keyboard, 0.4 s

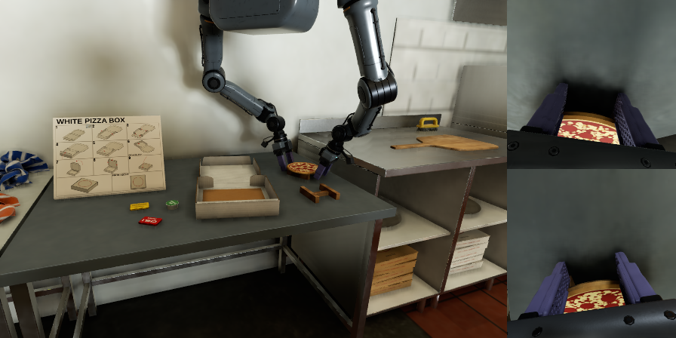R 305 442 1288, -30 93 22, -60 0 -80, 60. L 172 442 1387, 30 93 -23, 60 0 80, 60. Base. Camera 461, 1 31 95, 100 -2 0

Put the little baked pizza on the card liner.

R> r28 w1 L> d1 r28
